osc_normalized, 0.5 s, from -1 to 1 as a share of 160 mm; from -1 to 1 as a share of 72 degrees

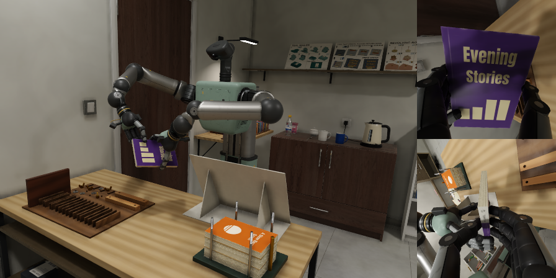R 572 -45 304, -12 66 -74, -9 -75 -66, 8, tips 0 -15 145, 23 12 146, 0 11 147, -23 11 147. L 526 11 253, -10 -74 -66, 27 62 -74, 125, tips 0 72 146, 23 -70 147, 0 -70 147, -23 -70 147. Base. Camera 1349 1002 592, -74 -64 -21, -66 75 4

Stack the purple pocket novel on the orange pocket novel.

[0.012, -0.039, 0.045, 0.000, 0.000, 0.000, 0.68, 0.000, -0.070, 0.008, 0.000, 0.060, 0.004, 0.000, 0.068, 0.005, 0.000, 0.068, 0.004, 0.006, 0.044, -0.028, -0.001, 0.001, -0.007, -0.74, 0.000, 0.000, 0.000, 0.000, 0.000, 0.000, 0.000, 0.000, 0.000, 0.000, 0.000, 0.000, 0.000, 0.000, 0.000]
